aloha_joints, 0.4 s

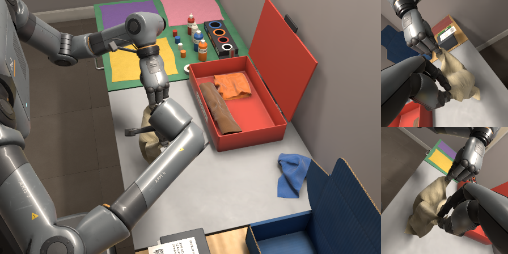R joints 20 64 -25 112 -87 67 134, 439 -135 175, 1 3 -100, 21 98 4, 0, tips 15 39 123, 24 54 125, 6 45 63, -14 43 56. L joints 23 23 -17 107 -118 91 138, 443 15 173, 0 -3 -100, -13 99 -3, 0, tips 17 -39 122, 24 -54 123, 6 -45 63, -14 -43 56. Torso joints 691. Base. Camera 300 -844 971, 20 67 -72, 96 -28 1
[0.396, 0.405, -0.300, 1.871, -2.065, 1.593, 2.406, 0.00, 0.017, -0.039, 0.122, 0.024, -0.054, 0.123, 0.006, -0.045, 0.063, -0.014, -0.043, 0.056, 0.355, 1.109, -0.430, 1.949, -1.514, 1.163, 2.342, 0.00, 0.015, 0.039, 0.123, 0.024, 0.054, 0.125, 0.006, 0.045, 0.063, -0.014, 0.043, 0.056, 0.691, 0.000, 0.000, 0.000]

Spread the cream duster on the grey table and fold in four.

[0.294, 0.395, -0.207, 2.042, -1.974, 1.605, 2.439, 0.00, 0.018, -0.045, 0.120, 0.024, -0.049, 0.121, 0.006, -0.045, 0.063, -0.013, -0.043, 0.056, 0.147, 1.175, -0.221, 2.094, -1.369, 1.119, 2.302, 0.00, 0.018, 0.048, 0.120, 0.024, 0.045, 0.121, 0.006, 0.045, 0.063, -0.013, 0.043, 0.056, 0.691, 0.000, 0.000, 0.000]
